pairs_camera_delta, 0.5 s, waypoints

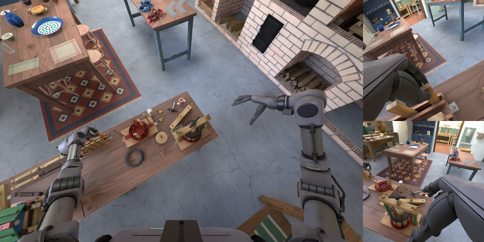R 292 -38 576, -42 55 72, -51 -80 31, 96, tips 15 -12 123, 26 105 124, 5 106 125, -16 106 122, -40 102 103. L -631 94 897, 18 25 95, 48 82 -31, 7, tips 15 -36 125, 21 -59 125, 5 -58 125, -11 -40 65, -27 -37 59. Base. Head 0 69. Camera 981, 0 -36 -93

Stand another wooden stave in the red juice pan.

R: position x=+0 y=+0 z=+0 thumb thumb_x=+0 thumb_y=+0 thumb_z=+0 | L: position x=+4 y=-10 z=-22 rotation rx=+0.0 ry=-0.3 rz=-0.2 grip=-7 thumb thumb_x=+3 thumb_y=-22 thumb_z=-8 index index_x=-1 index_y=+9 index_z=-3 middle middle_x=+0 middle_y=+11 middle_z=-5 ring ring_x=+0 ring_y=+0 ring_z=-6 little little_x=+0 little_y=+0 little_z=-4 | base forward=+0 left=+0 turn_left=+0.0
